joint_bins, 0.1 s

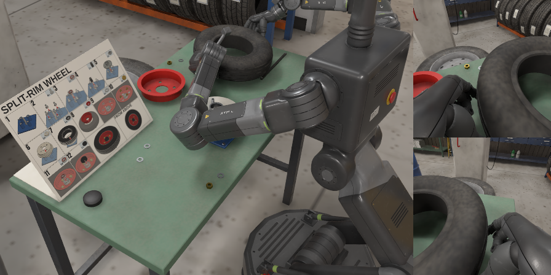R joints 77 66 -79 89 -80 39 -156, 568 -296 53, -2 54 -84, 100 3 0, 51, tips 4 3 125, 11 93 126, 6 44 68, -10 41 60, -22 40 55. L joints 64 25 -64 100 38 -65 82, 557 -25 50, 3 -53 -85, -100 -7 0, 45, tips 3 -6 124, 12 -89 126, 6 -43 68, -10 -41 61, -21 -40 55. Torso joints 248. Base. Camera -351 1027 940, 49 -56 -66, -75 -66 0

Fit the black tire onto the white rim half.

129 128 128 128 128 129 129 152 128 128 128 128 128 128 128 128 128 128 128 128 128 128 128 128 128 128 129 129 127 128 153 128 128 128 128 128 128 128 128 128 128 128 128 128 128 129 128 128 128 128
